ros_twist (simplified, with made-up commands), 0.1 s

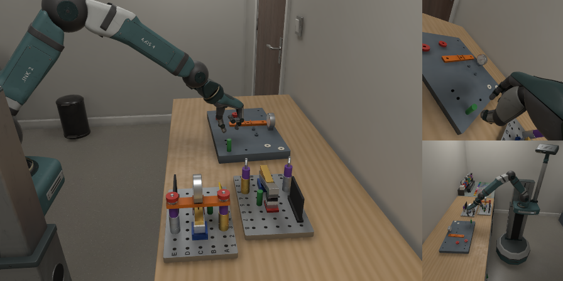R 311 -587 128, 6 -3 -100, 31 -95 5, 16, tips 15 25 124, 15 69 125, 6 43 74. Base. Camera -669 -475 596, 89 -4 -46, -6 -100 -2

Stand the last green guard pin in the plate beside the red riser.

twist: {linear: {x: 0.033, y: 0.008, z: -0.066}, angular: {x: 0.02, y: 0.10, z: 0.20}}
gripper: {position: 0.016}
thumb: {thumb_x: 0.000, thumb_y: 0.000, thumb_z: 0.000}
index: {index_x: 0.000, index_y: 0.000, index_z: 0.000}
middle: {middle_x: 0.000, middle_y: 0.000, middle_z: 0.000}
cmd_vel: {linear: {x: 0.000, y: 0.000}, angular: {z: 0.00}}
